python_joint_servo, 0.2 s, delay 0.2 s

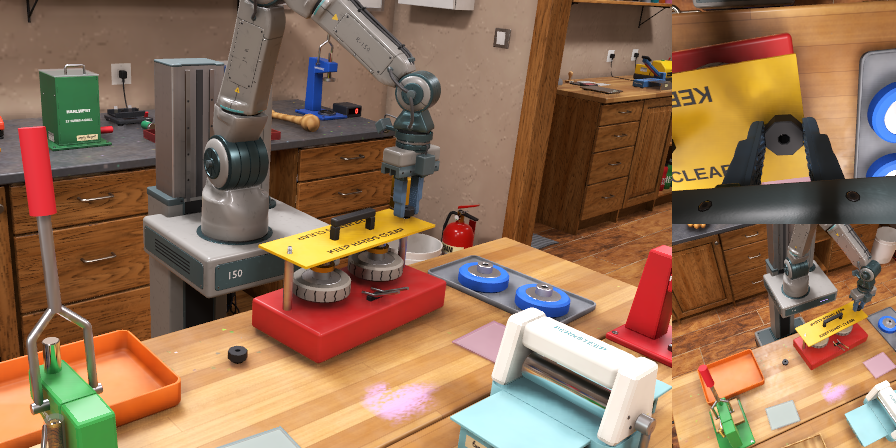R joints 1 8 28 119 -4 54 -154, 415 160 182, 0 0 -100, -4 100 0, 30. Torso joints 539. Base. Camera 1319 -788 599, -72 61 -33, 63 77 7
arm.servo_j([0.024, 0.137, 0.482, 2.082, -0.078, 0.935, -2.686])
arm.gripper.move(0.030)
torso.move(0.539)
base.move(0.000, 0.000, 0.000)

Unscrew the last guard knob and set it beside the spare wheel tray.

arm.servo_j([0.021, 0.138, 0.480, 2.082, -0.079, 0.936, -2.664])
arm.gripper.move(0.041)
